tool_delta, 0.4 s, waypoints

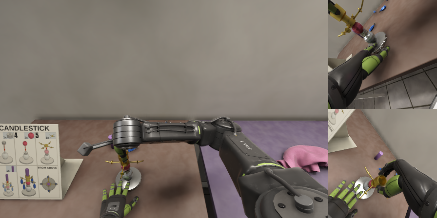R -148 462 366, -1 100 1, -43 -1 90, 29, tips 14 25 124, 24 69 125, 6 70 125, -10 42 56, -22 42 51. L -152 635 237, -9 99 5, 12 6 -99, 49, tips 69 -88 87, 35 -147 92, 5 -157 97, -23 -148 93, -49 -123 83. Base. Camera 624, 0 58 82, 100 0 0

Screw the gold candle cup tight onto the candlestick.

R499499500501499444517t500491500i500508500m500509500r500499504l501498505 L500506507494500500485t500500500i499500501m501515515r500500500l500500498 B500500500
